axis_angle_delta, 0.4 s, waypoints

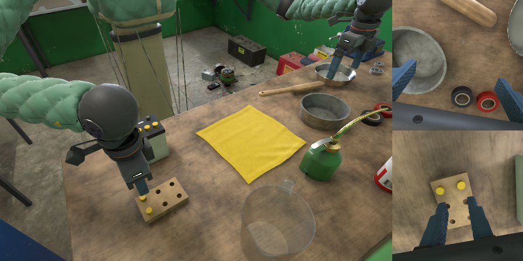R 849 -291 977, -1 0 -100, -100 -2 1, 28. L 808 420 1021, 0 0 -100, 0 100 0, 110. Base. Camera 1150 -291 1396, -64 31 -70, 48 88 -5

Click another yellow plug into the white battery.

right position: 3.2 -0.6 -4.0; rotation: -0.10 -0.99 0.01 0.5
left position: 0.0 0.1 0.0
base: 0.0 0.0 0.0
